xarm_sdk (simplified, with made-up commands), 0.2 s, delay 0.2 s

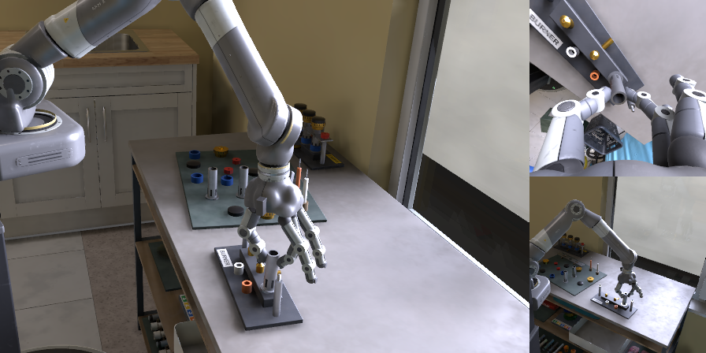R 372 -496 119, 3 -5 -100, 48 -88 5, 19, tips 0 -22 175, 30 94 177, 0 21 178, -30 95 176. Base. Camera -284 -1272 759, 57 71 -42, 80 -60 6
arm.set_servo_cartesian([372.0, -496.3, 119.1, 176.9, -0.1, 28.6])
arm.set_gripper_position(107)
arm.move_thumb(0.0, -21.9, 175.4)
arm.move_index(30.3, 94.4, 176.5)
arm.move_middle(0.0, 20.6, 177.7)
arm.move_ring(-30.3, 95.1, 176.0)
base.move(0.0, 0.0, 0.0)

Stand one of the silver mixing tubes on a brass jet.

arm.set_servo_cartesian([371.4, -496.1, 116.8, 176.8, -0.1, 28.6])
arm.set_gripper_position(24)
arm.move_thumb(0.0, -9.3, 170.3)
arm.move_index(30.3, 95.0, 176.1)
arm.move_middle(0.0, 1.2, 170.2)
arm.move_ring(-30.3, 94.8, 176.2)
